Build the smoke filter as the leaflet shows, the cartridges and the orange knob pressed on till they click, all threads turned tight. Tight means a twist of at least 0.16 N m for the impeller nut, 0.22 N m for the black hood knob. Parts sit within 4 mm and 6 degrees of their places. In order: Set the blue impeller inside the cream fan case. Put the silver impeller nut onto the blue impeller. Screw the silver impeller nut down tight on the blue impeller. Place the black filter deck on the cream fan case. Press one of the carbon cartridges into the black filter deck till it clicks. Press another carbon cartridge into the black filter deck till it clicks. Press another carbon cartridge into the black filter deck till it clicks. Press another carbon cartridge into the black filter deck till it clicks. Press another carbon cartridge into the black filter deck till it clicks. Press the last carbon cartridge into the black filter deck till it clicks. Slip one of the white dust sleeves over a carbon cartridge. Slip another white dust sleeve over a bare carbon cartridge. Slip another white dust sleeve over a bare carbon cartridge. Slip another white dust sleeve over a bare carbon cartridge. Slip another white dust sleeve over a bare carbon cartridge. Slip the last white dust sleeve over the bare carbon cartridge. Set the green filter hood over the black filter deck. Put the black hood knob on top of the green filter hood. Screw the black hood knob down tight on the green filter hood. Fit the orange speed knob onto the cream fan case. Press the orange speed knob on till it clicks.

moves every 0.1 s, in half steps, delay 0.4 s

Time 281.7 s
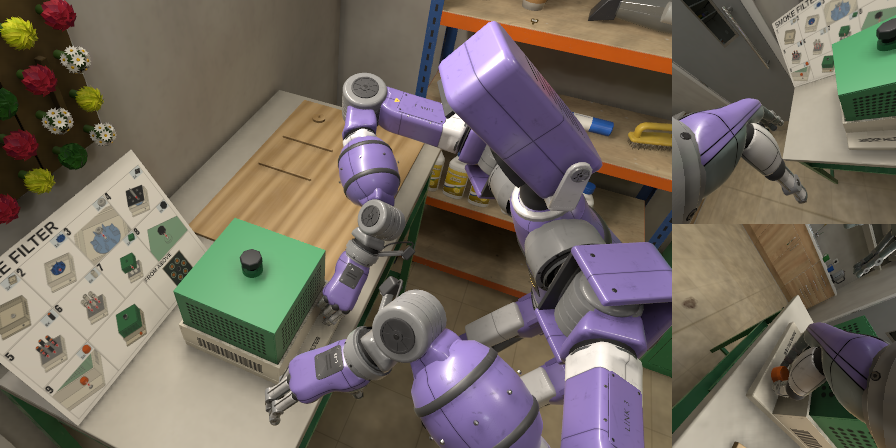C547 R504714391464593511467498406012t514528624i515565626m507545563r490543556e520647481 L498673328500600500599500511096t515512623i521394624m504394625r487393622e574651282

Rt501495500i500506499m500500506r500499505
Rt501496500r500499505
Ri500501500m499500506r500499506
Rm499499505r500499505
Rr500499504
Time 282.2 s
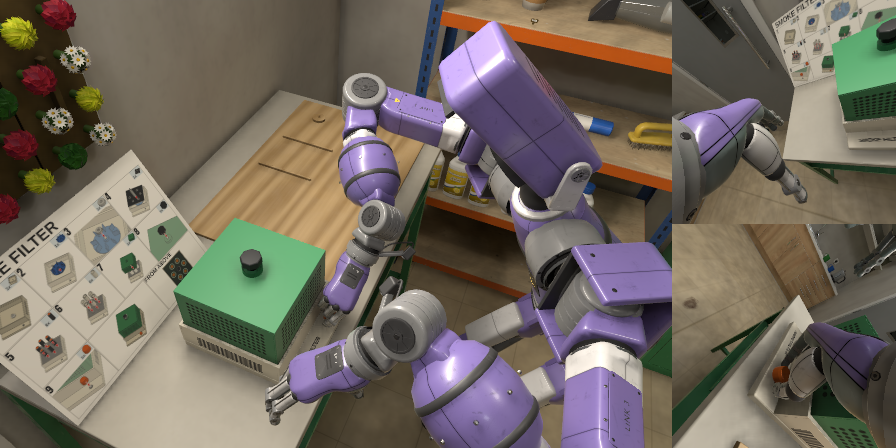C547 R505714392465593511467499405018t514524624i515570626m507545564r490542556e520647481 L498673328500600500599500511096t515512623i521394624m504394625r487393622e574651282

Ri500499500m500500502
hold
R500494500m500500501
R500486500
R501478498
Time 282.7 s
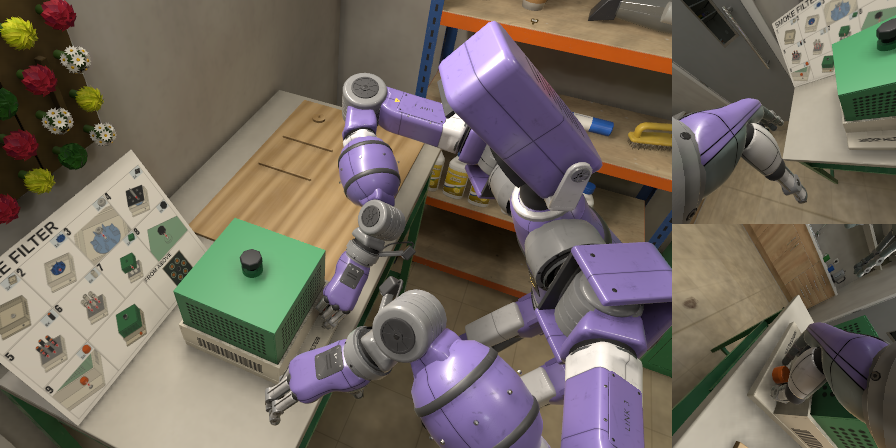C547 R504714392465593511467499405023t515520624i515574626m506544573r490540566e520647481 L498673328500600500599500511096t515512623i521394624m504394625r487393622e574651282

R500476496
R495480490
R492488480e495480479
R493496474e491486473
R493502474e489500472
R494506481
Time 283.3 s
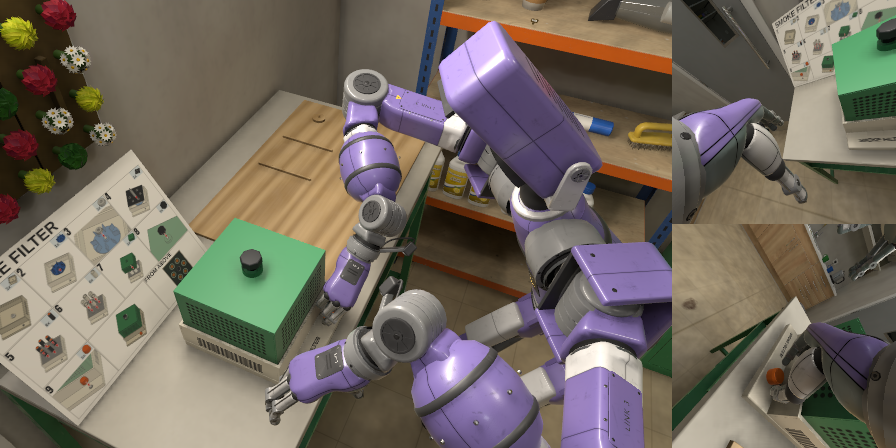C547 R504710391465593511467499405023t515520624i515574626m506544574r490540566e520645481 L498673328500600500599500511096t515512623i521394624m504394625r487393622e574651282

R497510490
R501512498
R500516500
R499520502
R497522503t504501501
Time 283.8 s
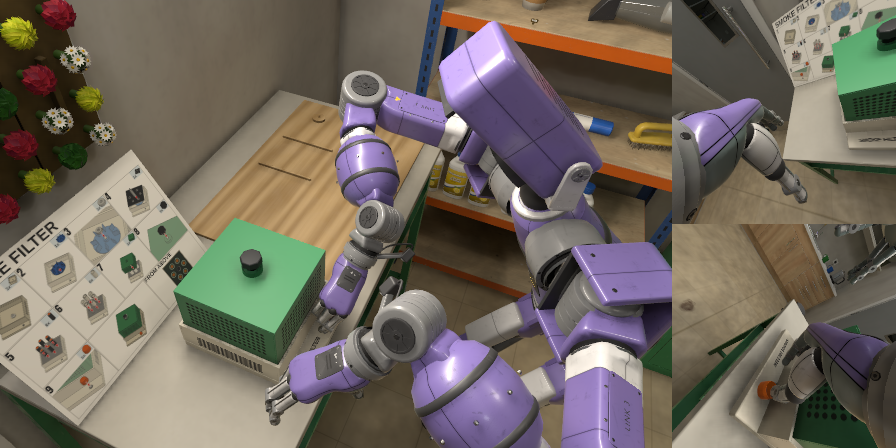C547 R502709385465593511467499405023t515520624i515574626m506544574r490540566e518644475 L498673328500600500599500511096t515512623i521394624m504394625r487393622e574651282

R497522503
Rt507502501
R494522504t508502501
Rt509502501
Rt510502501
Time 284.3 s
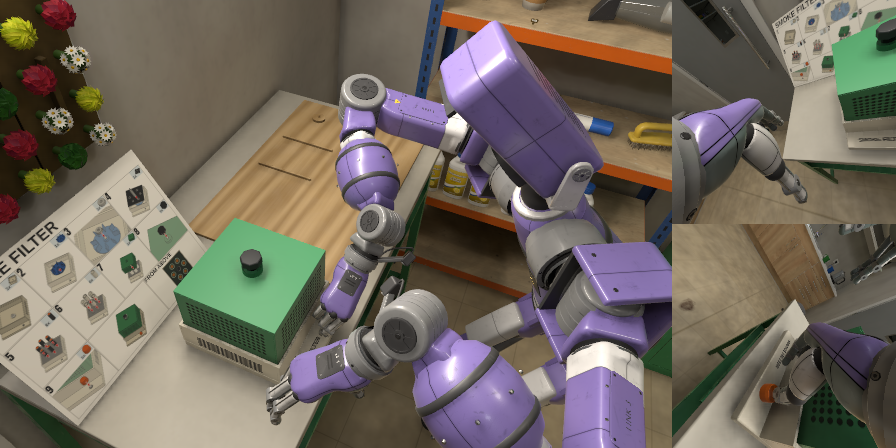C547 R503710385464593511467499405024t511519624i515574626m506544574r490540566e518644474 L499673328500600500599500511096t515512623i521394624m504394625r487393622e574651282

Rt511502501
Rt511503501
Rt512503501
R496524505t513503501
R496514505t513497501i500505500
R496496505t514490501i500510500
R500472504t514487500
R513442505t510486499e512458513
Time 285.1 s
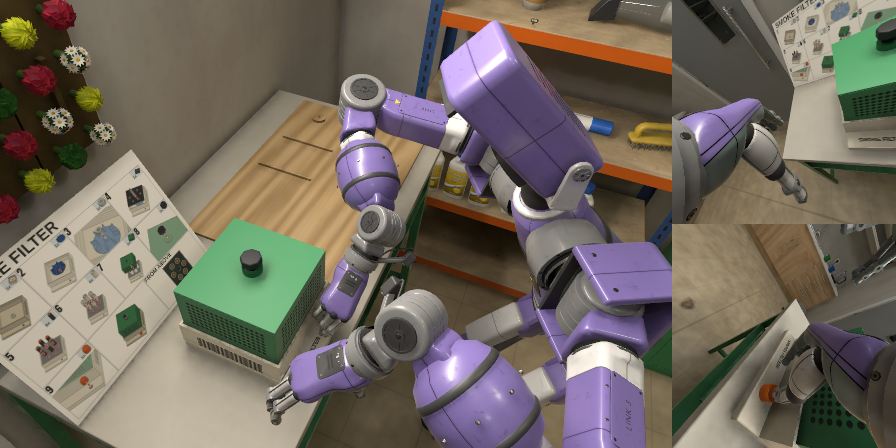C547 R503710385464592512467500405024t511519624i515574626m506544574r490540566e518644474 L499673328500600500599500511096t515512623i521394624m504394625r487393622e574651282

R527420508t497494499
R543418510t491500500
R552426511t490502500
R550436510t494502500
R540450508
